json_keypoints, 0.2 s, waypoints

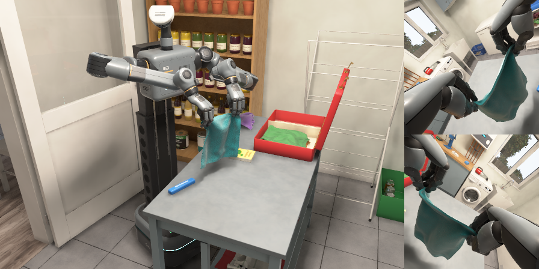R 493 -121 1116, -1 -1 -100, 98 22 -1, 0, tips 17 45 121, 25 58 125, 6 57 124, -13 52 121. L 492 58 1113, 0 -1 -100, -96 28 0, 0, tips 17 -40 124, 24 -56 125, 6 -51 125, -13 -47 121. Base. Camera 1565 -1035 1748, -69 58 -44, 65 76 -2
{"right": {"points": [493.5, -120.2, 1235.5, 482.8, -123.0, 1115.6, 502.3, -118.7, 1115.4], "thumb": [16.9, 44.6, 120.6], "index": [24.5, 58.5, 124.8], "middle": [5.6, 57.5, 124.3], "ring": [-13.0, 52.0, 120.9]}, "left": {"points": [492.7, 58.9, 1233.0, 482.8, 60.4, 1113.0, 502.0, 54.8, 1113.0], "thumb": [16.8, -39.8, 123.9], "index": [24.3, -56.4, 124.8], "middle": [5.6, -51.0, 124.6], "ring": [-12.6, -47.2, 121.2]}, "base": [0.0, 0.0, 0.000]}

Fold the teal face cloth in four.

{"right": {"points": [493.5, -120.3, 1235.6, 482.8, -123.1, 1115.7, 502.3, -118.7, 1115.5], "thumb": [20.2, 64.7, 110.3], "index": [23.6, 41.4, 117.8], "middle": [5.6, 49.1, 120.4], "ring": [-13.2, 52.6, 120.9]}, "left": {"points": [492.6, 59.0, 1233.0, 482.7, 60.4, 1113.0, 502.0, 54.9, 1113.1], "thumb": [21.0, -71.9, 108.1], "index": [22.4, -37.6, 116.2], "middle": [5.6, -41.3, 119.4], "ring": [-12.9, -47.7, 121.1]}}
